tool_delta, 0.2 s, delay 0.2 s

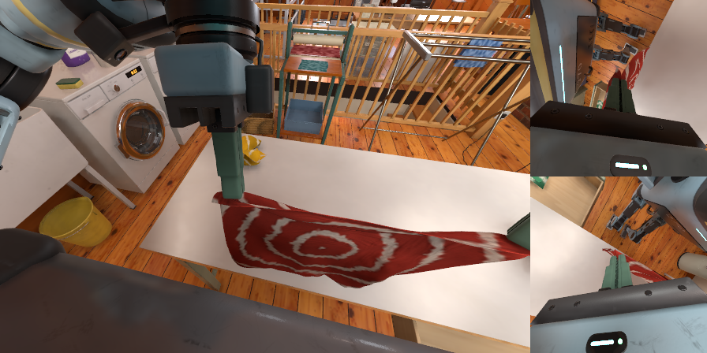R 238 158 67, -17 94 -31, -80 -32 -51, 2. L -35 164 125, 3 91 -42, 10 42 90, 2. Base. Head 12 50. Camera 1315, 0 77 64, 100 0 0

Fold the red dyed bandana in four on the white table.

R500500500500500500503 L500500500500500500498 B500500500
